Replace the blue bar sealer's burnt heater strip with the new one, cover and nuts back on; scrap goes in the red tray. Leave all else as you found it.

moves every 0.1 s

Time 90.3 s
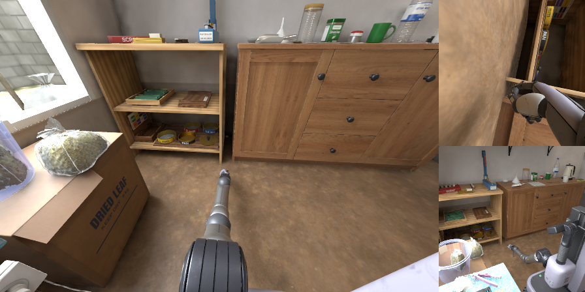C535 R517683420556567548446486583000t528566579i524592602m505534554r492531549e500630310 E414535

R500499500500500500500
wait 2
Re504501500
Re508501499
hold
Re509500499
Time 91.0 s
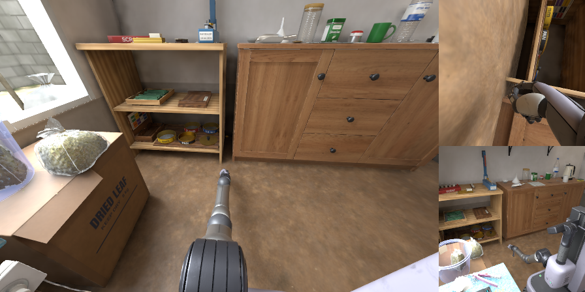C535 R517682420556567548446486583000t528566579i524592602m505534554r492531549e501630310 E414535

hold
hold
hold
hold
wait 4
R500500500
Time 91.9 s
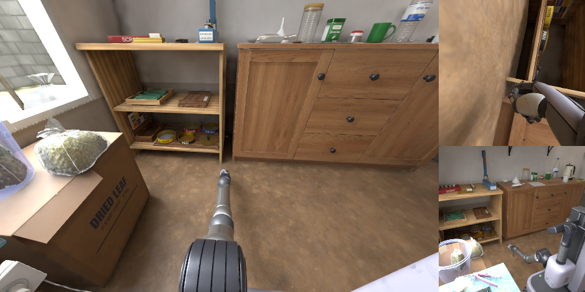C535 R517682420556567548446486583000t528566579i524592602m505534554r492531549e503630310 E414535

hold
hold
hold
hold
B500494500
B499481500
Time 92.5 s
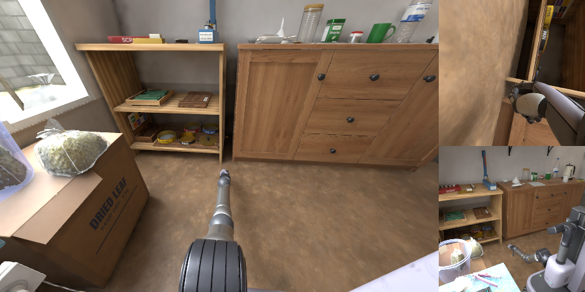C535 R517682420556567548446486583000t528566579i524592602m505534554r492531549e503630310 E414535

R500500500 B498465500
B497452500
B496447500
B496448501
B497457501
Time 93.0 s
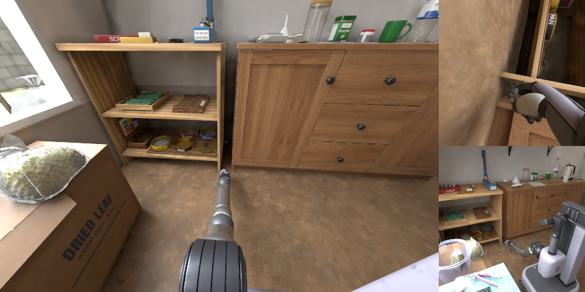C535 R517683420556567548446486583000t528566579i524592602m505534554r492531549e502630307 E414535

B499471500
B500488500
hold
hold
hold
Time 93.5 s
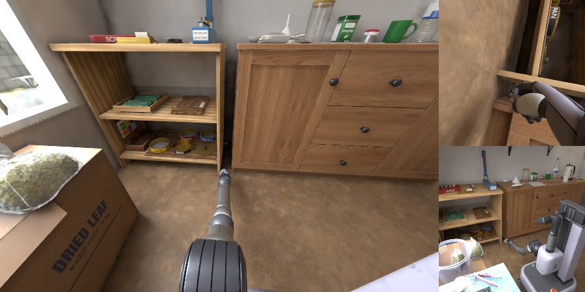C535 R517682420556567548446486583000t528566579i524592602m505534554r492531549e503630310 E414535

hold
hold
hold
B500496500
B500486500
B500472500
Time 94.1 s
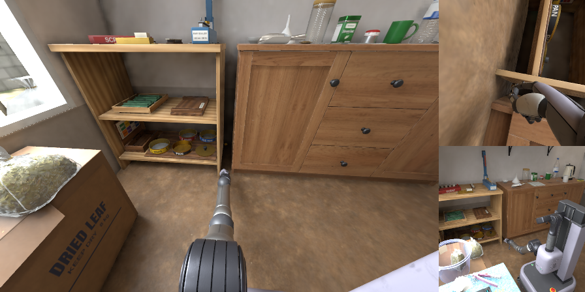C535 R517682420556567548446486583000t528566579i524592602m505534554r492531549e503630309 E414535

B500457500
B499447500
B499441500
B499439500
B500442500
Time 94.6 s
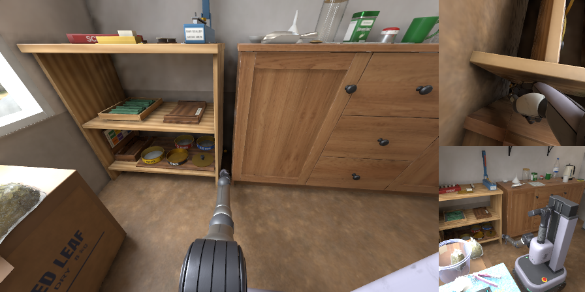C535 R517683420556567548446486583000t528566579i524592602m505534554r492531549e502630307 E414535

B500449500
B500460500
B500473500
B500488500
hold
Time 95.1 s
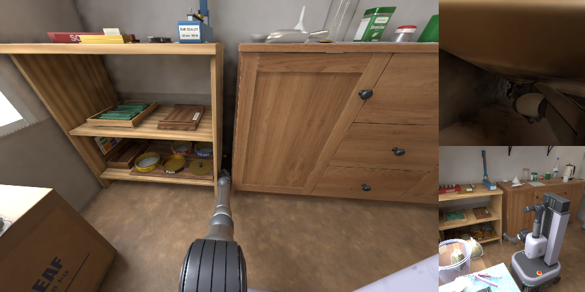C535 R517683419556567548446486583000t528566579i524592602m505534554r492531549e503630310 E414535

hold
hold
hold
hold
hold
B500492500
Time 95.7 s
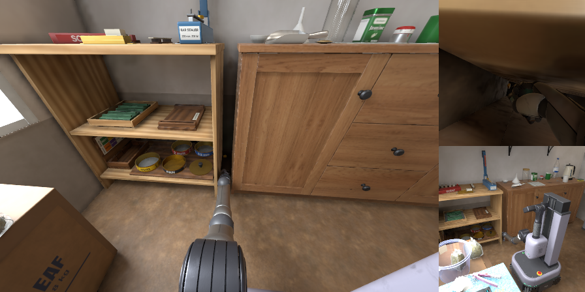C535 R517683420556567548446486583000t528566579i524592602m505534554r492531549e503630310 E414535

B499477500
B498461500
B498451501
B499449501
B499456500
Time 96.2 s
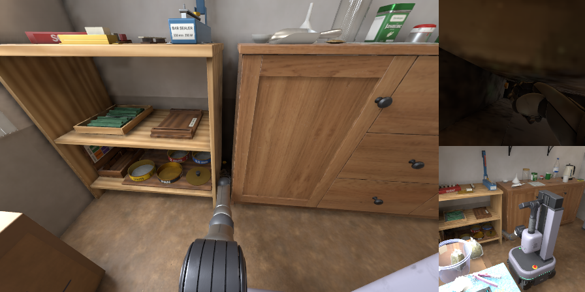C535 R517683419556567548446486583000t528566579i524592602m505534554r492531549e503630307 E414535

B499470500
B499487500
hold
hold
hold
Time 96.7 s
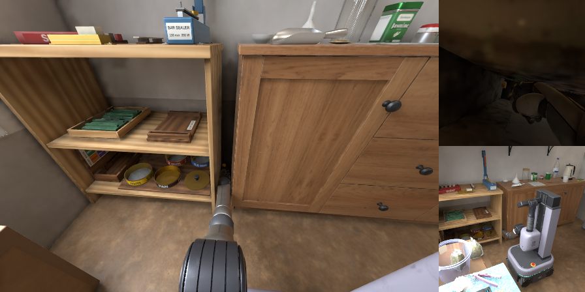C535 R517682420556567548446486583000t528566579i524592602m505534554r492531549e503630310 E414535

hold
hold
hold
B500496500
B500484500
B500468500
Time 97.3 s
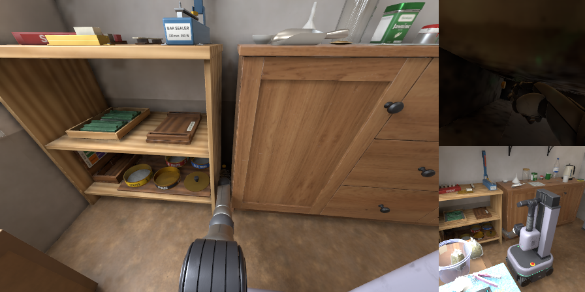C535 R517682420556567548446486583000t528566579i524592602m505534554r492531549e503630309 E414535

B499454499
B499448499
B499451500
B500461500
B500476500
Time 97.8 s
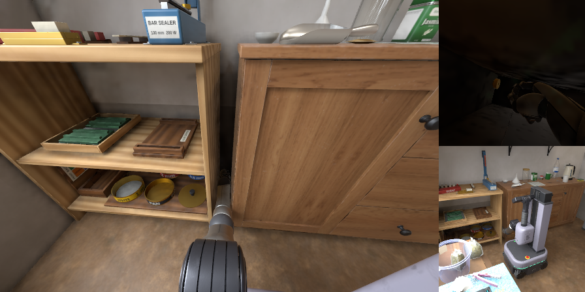C535 R517683419556567548446486583000t528566579i524592602m505534554r492531549e503630308 E414535

hold
hold
hold
hold
hold
